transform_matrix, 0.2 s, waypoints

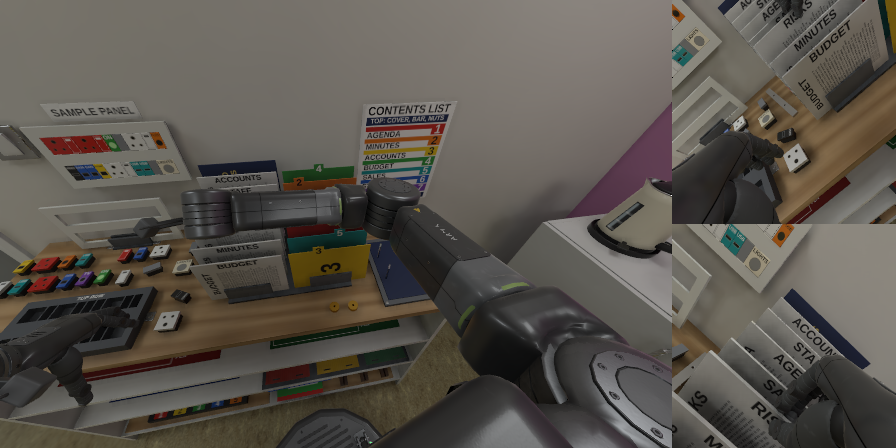R 546 25 203, 27 -6 -96, 96 -10 27, 0, tips 16 40 124, 22 53 126, 5 52 125, -13 50 122, -27 49 110. L 361 269 143, 0 0 -100, -94 34 0, 96, tips 15 12 123, 21 -106 124, 4 -106 125, -13 -107 122, -28 -104 102. Base. Camera 77 -32 580, 67 -31 -67, -41 -91 1
right matrix: 0.112 0.957 0.268 0.546 0.993 -0.098 -0.064 0.025 -0.035 0.273 -0.961 0.203; gripper: 0.000; thumb: 0.016 0.040 0.124; index: 0.022 0.053 0.126; middle: 0.005 0.052 0.125; ring: -0.013 0.050 0.122; little: -0.027 0.049 0.110
left matrix: -0.342 -0.940 -0.001 0.361 -0.940 0.342 -0.002 0.269 0.002 0.000 -1.000 0.143; gripper: 0.096; thumb: 0.015 0.012 0.123; index: 0.021 -0.106 0.124; middle: 0.004 -0.106 0.125; ring: -0.013 -0.107 0.122; little: -0.028 -0.104 0.102
base: 0.000 0.000 0.000

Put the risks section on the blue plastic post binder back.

right matrix: 0.118 0.979 0.166 0.546 0.993 -0.113 -0.040 0.025 -0.021 0.170 -0.985 0.235; thumb: 0.021 0.076 0.103; index: 0.019 0.029 0.114; middle: 0.005 0.043 0.120; ring: -0.011 0.042 0.119
left matrix: -0.341 -0.940 0.001 0.360 -0.940 0.341 0.000 0.269 0.000 -0.001 -1.000 0.143
